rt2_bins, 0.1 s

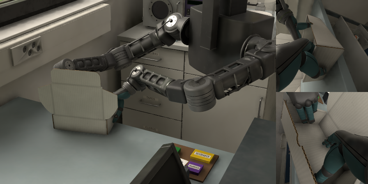R 574 -287 16, 2 2 -100, 19 98 3, 96, tips 16 -9 123, 21 106 124, 4 107 126, -12 106 122. L 485 -171 28, 47 37 -80, -63 77 -2, 6, tips 12 -35 124, 23 -55 123, 6 -55 123, -10 -43 53. Base. Camera 1294 1048 859, -55 -71 -43, -79 62 -1

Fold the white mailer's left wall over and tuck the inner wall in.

0 128 128 128 128 128 128 0 128 128 128 128 128 128 128 128 128 128 128 128 128 128 128 128 128 128 254 128 128 128 128 128 128 128 128 128 128 128 128 128 128 128
